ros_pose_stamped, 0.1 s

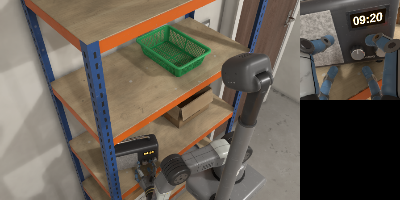R 318 239 1018, 90 -43 -4, -28 -51 -81, 66, tips 0 -40 123, 40 0 123, 0 40 123, -40 0 123. Camera -319 734 2252, 55 -46 -70, -65 -76 -1
pose: {position: {x: 0.3180, y: 0.2393, z: 1.0178}, orientation: {x: -0.553, y: 0.462, z: -0.671, w: 0.174}}
gripper: {position: 0.0664}
thumb: {thumb_x: 0.0000, thumb_y: -0.0401, thumb_z: 0.1231}
index: {index_x: 0.0398, index_y: 0.0000, index_z: 0.1231}
middle: {middle_x: 0.0000, middle_y: 0.0396, middle_z: 0.1232}
ring: {ring_x: -0.0397, ring_y: 0.0000, ring_z: 0.1233}

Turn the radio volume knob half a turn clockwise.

pose: {position: {x: 0.3133, y: 0.2375, z: 1.0068}, orientation: {x: -0.574, y: 0.419, z: -0.691, w: 0.132}}
gripper: {position: 0.0662}
thumb: {thumb_x: 0.0000, thumb_y: -0.0401, thumb_z: 0.1229}
index: {index_x: 0.0394, index_y: 0.0000, index_z: 0.1231}
middle: {middle_x: 0.0000, middle_y: 0.0402, middle_z: 0.1235}
ring: {ring_x: -0.0395, ring_y: 0.0000, ring_z: 0.1233}
